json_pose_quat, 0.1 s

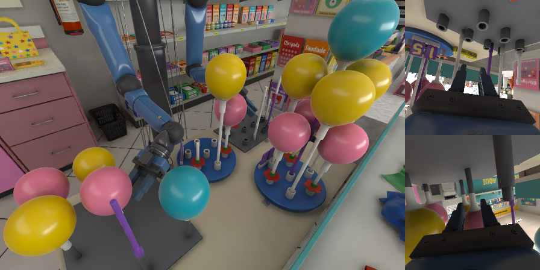R 685 -213 866, 60 -73 -32, 77 64 0, 38. L 466 335 891, 60 54 -59, -67 75 0, 30. Base. Camera 1042 -146 1314, -73 30 -62, 37 93 1
{"right": {"position": [0.685, -0.213, 0.866], "rotation": [0.526, 0.345, 0.737, -0.248], "gripper": 0.038}, "left": {"position": [0.466, 0.335, 0.891], "rotation": [0.425, -0.318, 0.832, 0.161], "gripper": 0.030}, "base": [0.000, 0.000, 0.000]}

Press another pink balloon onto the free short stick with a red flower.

{"right": {"position": [0.685, -0.212, 0.866], "rotation": [0.525, 0.345, 0.738, -0.247]}, "left": {"position": [0.459, 0.376, 0.895], "rotation": [0.430, -0.353, 0.809, 0.189]}}
